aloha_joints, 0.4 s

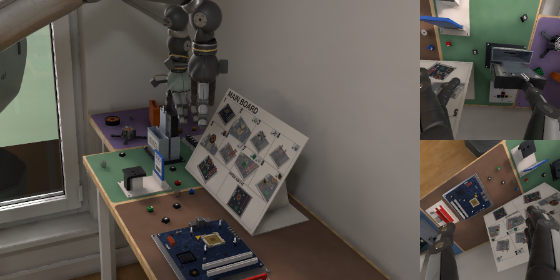R joints 124 0 -124 70 -70 42 68, 603 -14 335, 1 0 -100, 0 100 0, 126, tips 0 -75 145, 23 74 147, 0 74 147, -23 74 147. L joints 112 53 -124 98 -73 11 68, 526 363 175, -1 1 -100, -43 91 1, 115, tips 0 69 144, 23 -102 129, 0 -63 147, -23 -103 129. Torso joints 782. Base. Camera 581 -1243 818, 3 91 -42, 100 -2 4
[1.949, 0.923, -2.166, 1.712, -1.269, 0.186, 1.188, 0.91, 0.000, 0.069, 0.144, 0.023, -0.102, 0.129, 0.000, -0.063, 0.147, -0.023, -0.103, 0.129, 2.159, -0.004, -2.157, 1.227, -1.215, 0.739, 1.192, 1.00, 0.000, -0.075, 0.145, 0.023, 0.074, 0.147, 0.000, 0.074, 0.147, -0.023, 0.074, 0.147, 0.782, 0.000, 0.000, 0.000]

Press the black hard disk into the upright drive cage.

[1.913, 0.924, -2.168, 1.695, -1.232, 0.179, 1.177, 0.83, 0.000, 0.062, 0.145, 0.023, -0.103, 0.130, 0.000, -0.063, 0.147, -0.023, -0.102, 0.130, 2.156, -0.015, -2.165, 1.210, -1.216, 0.749, 1.185, 1.00, 0.000, -0.075, 0.145, 0.023, 0.074, 0.147, 0.000, 0.074, 0.147, -0.023, 0.074, 0.147, 0.781, 0.000, 0.000, 0.000]
